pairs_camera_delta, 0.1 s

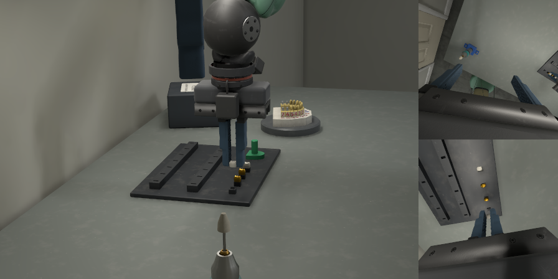R 39 29 1107, 3 95 31, 97 5 -25, 11. L -15 -81 633, 4 95 31, -1 -31 95, 110. Base. Camera 437, -4 -95 -31

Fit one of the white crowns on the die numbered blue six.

R: position x=+8 y=-30 z=+17 rotation rx=-0.3 ry=-6.6 rz=-2.2 grip=-11 | L: position x=+1 y=-1 z=+0 rotation rx=-0.1 ry=+0.0 rz=+0.1 | base forward=+0 left=+0 turn_left=+0.0
